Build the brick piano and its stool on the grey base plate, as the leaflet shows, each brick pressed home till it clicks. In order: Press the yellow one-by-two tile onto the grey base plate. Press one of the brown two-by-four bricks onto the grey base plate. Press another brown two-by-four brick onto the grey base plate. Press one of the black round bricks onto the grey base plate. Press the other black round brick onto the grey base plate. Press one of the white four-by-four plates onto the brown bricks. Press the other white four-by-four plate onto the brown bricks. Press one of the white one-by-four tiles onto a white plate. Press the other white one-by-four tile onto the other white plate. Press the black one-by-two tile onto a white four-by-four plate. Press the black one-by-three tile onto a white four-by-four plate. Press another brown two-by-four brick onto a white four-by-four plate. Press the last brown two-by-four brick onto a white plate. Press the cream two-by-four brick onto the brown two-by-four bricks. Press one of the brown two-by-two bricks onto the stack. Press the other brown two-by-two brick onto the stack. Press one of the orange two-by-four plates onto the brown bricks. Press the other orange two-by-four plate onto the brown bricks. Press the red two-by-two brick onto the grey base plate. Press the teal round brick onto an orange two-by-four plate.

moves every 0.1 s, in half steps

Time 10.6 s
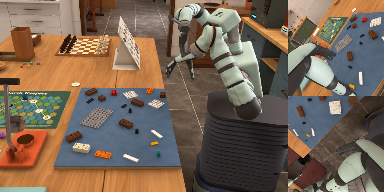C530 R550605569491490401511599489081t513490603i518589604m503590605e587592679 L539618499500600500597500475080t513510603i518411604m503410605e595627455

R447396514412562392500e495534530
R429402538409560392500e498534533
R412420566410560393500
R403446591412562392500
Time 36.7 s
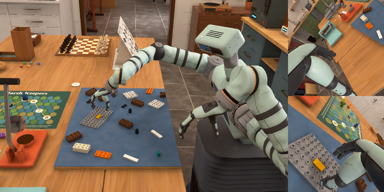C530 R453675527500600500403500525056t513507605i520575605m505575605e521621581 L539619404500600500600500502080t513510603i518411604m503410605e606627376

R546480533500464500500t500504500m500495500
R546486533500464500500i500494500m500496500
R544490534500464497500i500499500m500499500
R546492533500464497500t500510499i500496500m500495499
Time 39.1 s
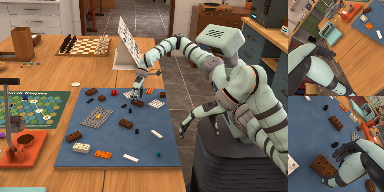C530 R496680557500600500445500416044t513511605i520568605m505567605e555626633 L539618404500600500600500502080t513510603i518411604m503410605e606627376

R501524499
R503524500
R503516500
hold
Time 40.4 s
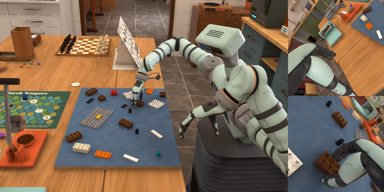C530 R496685557500600500445500416044t513511605i520568605m505567605e554629632 L539618404500600500600500502080t513510603i518411604m503410605e606627376

hold
Ri500495500m500495500
Rt500504500i500495500m500495500
Rt500504500i500495500m500495500
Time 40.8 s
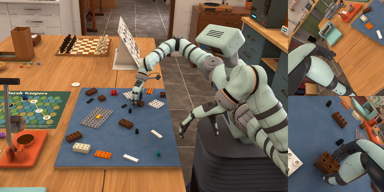C530 R496685557500600500445500416033t513516605i520562605m505561605e554629632 L539618404500600500600500502080t513510603i518411604m503410605e606627376

Rt500504500i500495500m500495500
Rt499500500i500495500m500495500
Rt500506499i500497499m500497499
Rt501519495i499492498m500492497
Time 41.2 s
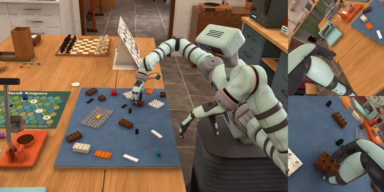C530 R496685557500600500445500416029t513516605i520557605m505558606e554629632 L539618404500600500600500502080t513510603i518411604m503410605e606627376

Rt503531489i498488496m500488494
R501488501t503532488i498486496m499486494
R501468501t503532488i498484495m499484493
R497452497501506499500e497478495
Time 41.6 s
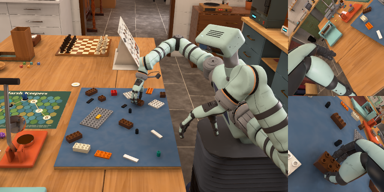C530 R496682557500600500445500416026t513519604i520558605m505558605e555628632 L539618404500600500600500502080t513510603i518411604m503410605e606627376

R490442491501514499500
R482446484500520500500
R473464479499528501500
R467478476499534501500
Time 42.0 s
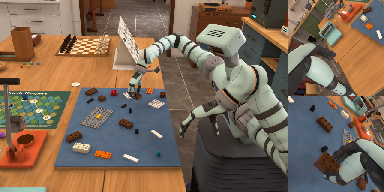C530 R492672554501600500433500426026t513519604i519557605m505557605e552623629 L539618404500600500600500502080t513510603i518411604m503410605e606627376

R469486475500534500500
R470488476500534500500
R470488476500534503500
R472492475500534503500
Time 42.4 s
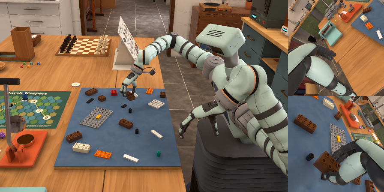C530 R484670548501600500416501446026t513519604i519557605m505557605e544621623 L539618404500600500600500502080t513510603i518411604m503410605e606627376

R470494476500534500500
R470494476500534500500
R470496476500534503500
R470498476500534503500
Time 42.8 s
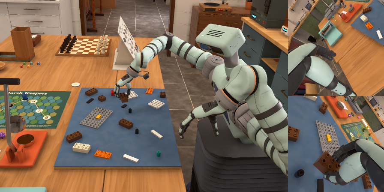C530 R477669543501600500405501470026t513519604i519557605m505557605e537620614 L539618404500600500600500502080t513510603i518411604m503410605e606627376

R470498476500534500500e467486449
R470500476500534500500
R470500476501534501500
R470502476501534501500
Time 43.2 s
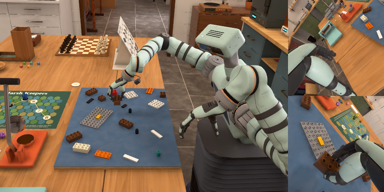C530 R470670537501600500400501496026t513519604i519557605m505557605e530617603 L539619404500600500600500502080t513510603i518411604m503410605e606627376

R470504476500534503500
R470508476499534501500
R469510478500534500500
R473518479501532501500
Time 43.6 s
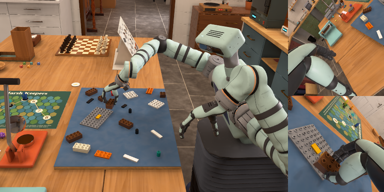C530 R462672531501600500403501523026t513519604i519557605m505557605e524617590 L539618404500600500600500502080t513510603i518411604m503410605e606627376

R475530480500528503500
R482536487499520501500
R494534495500510500500
R501524501
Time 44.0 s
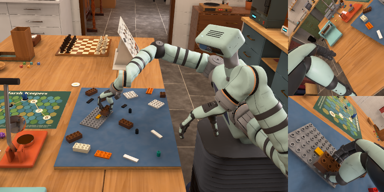C530 R458680528501600500407501538026t513519604i519557605m505557605e521621581 L539619404500600500600500502080t513510603i518411604m503410605e606627376

R503508503
hold
hold
R502500504497498503500
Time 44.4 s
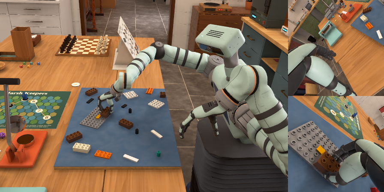C530 R458681528501600500407501538026t513519604i519557605m505557605e521622581 L539618404500600500600500502080t513510603i518411604m503410605e606627376

R500504506496496504500
R499502504497496503500
R500500503
R500500503
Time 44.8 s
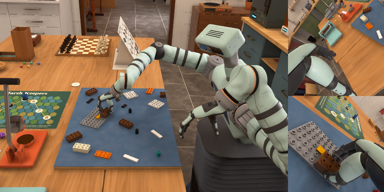C530 R457682528499600499407499536026t513519604i519557605m505557605e521623583 L539618404500600500600500502080t513510603i518411604m503410605e606627376

hold
R501498501
R503500503
R503502503
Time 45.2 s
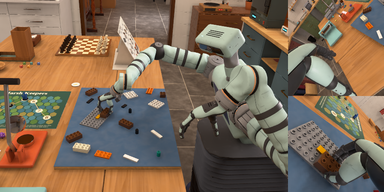C530 R457683529499600499407499536026t513519604i519557605m505557605e521623583 L539619404500600500600500502080t513510603i518411604m503410605e606627376

hold
R501504501
R501508501
R503510503
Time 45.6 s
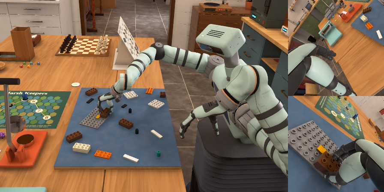C530 R457683529498600498407499536025t513519604i519557605m505557605e521623583 L540618404500600500600500502080t513510603i518411604m503410605e606627376

R501514501
R501516501499500499500
R503520503
R501522501
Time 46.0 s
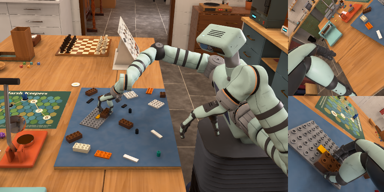C530 R457684529498600498407499536025t513519604i519557605m505557605e521624583 L540618404500600500600500502080t513510603i518411604m503410605e606627376

R501524501
hold
hold
R503514500
R503508500
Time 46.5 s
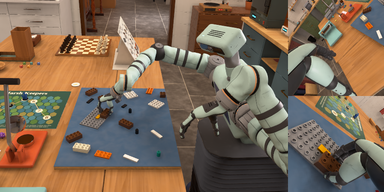C530 R457684528498600498407499536025t513519604i519557605m505557604e521625583 L539619404500600500600500502080t513510603i518411604m503410605e606627376

R503504503
R503502503
R504502501
hold
hold
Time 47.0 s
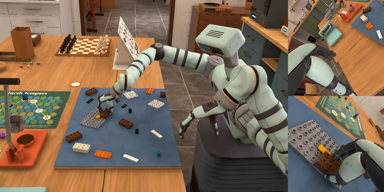C530 R457684529498600498407499536026t513519604i519557605m505557605e521624583 L539618404500600500600500502080t513510603i518411604m503410605e606627376

R503500500t501517496i499492498m500492498
Rt499500500i500499500m500499500
R504498501t500499500i500501500m500501500
Rt500499500i500502500m500501500
R503498503t500499500i500502500m500502500
